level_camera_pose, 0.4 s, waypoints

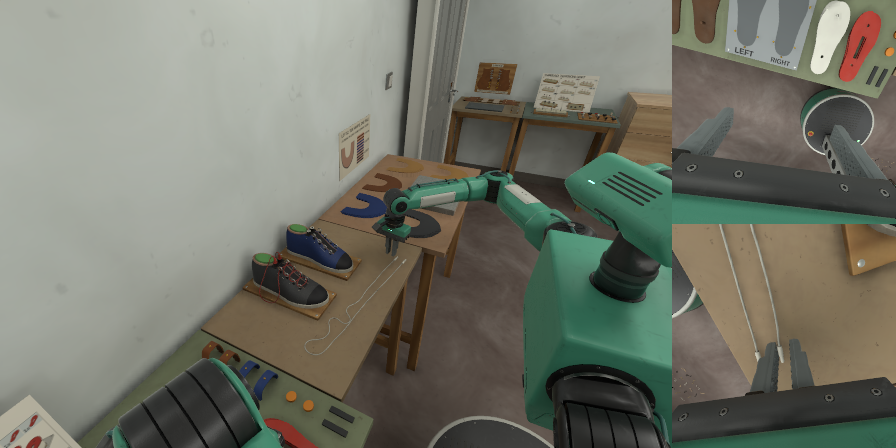R 187 766 995, -1 100 -1, -79 -1 61, 13. L -102 449 118, 0 100 0, 40 0 91, 110. Base. Camera 817, -1 54 84, 100 2 0
R547691499499600499421499561013 L475612280500600500540500591110 B500500500

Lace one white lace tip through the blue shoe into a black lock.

R549693500499600499420499561013 L474612279500600500540500591110
